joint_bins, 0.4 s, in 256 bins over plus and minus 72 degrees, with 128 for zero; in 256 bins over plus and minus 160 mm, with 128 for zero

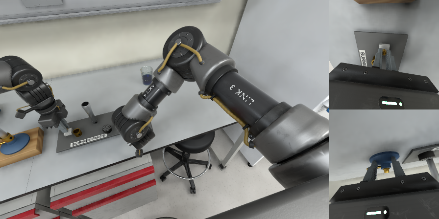R joints 98 -10 -128 106 -66 -45 -156, 548 -5 26, 71 7 -70, -9 100 0, 40. L joints 98 28 -116 76 -70 12 44, 608 292 46, 0 0 -100, 100 -9 0, 11. Torso joints 777. Camera 126 -21 575, 65 -18 -73, -27 -96 0

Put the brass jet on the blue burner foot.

128 128 128 128 128 128 128 94 144 123 124 133 123 141 158 0 129
